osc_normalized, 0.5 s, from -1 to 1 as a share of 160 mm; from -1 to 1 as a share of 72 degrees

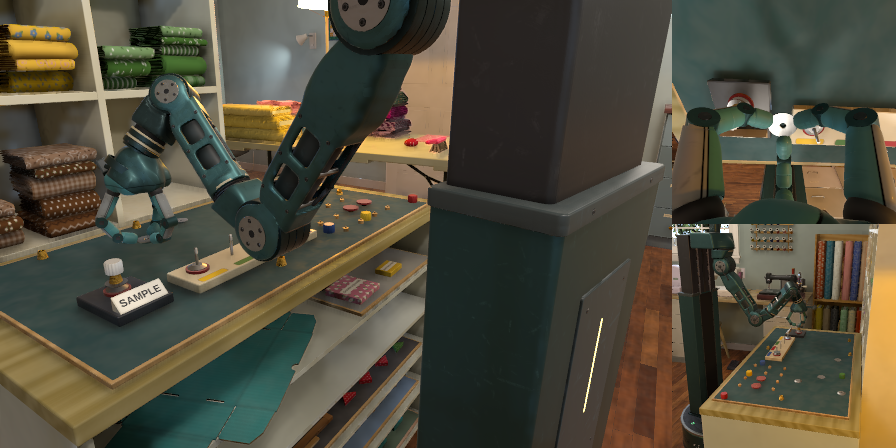R 474 150 869, 0 0 -100, -26 -97 0, 26, tips 0 -23 135, 18 10 135, -18 11 135. Base. Camera -282 418 1145, 69 -65 -32, -68 -73 -1

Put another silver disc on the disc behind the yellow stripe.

[-0.152, -0.279, 0.006, -0.001, -0.001, -0.272, 0.70, 0.000, 0.000, 0.000, 0.000, 0.000, 0.000, 0.000, 0.000, 0.000, 0.000, 0.000, 0.000]
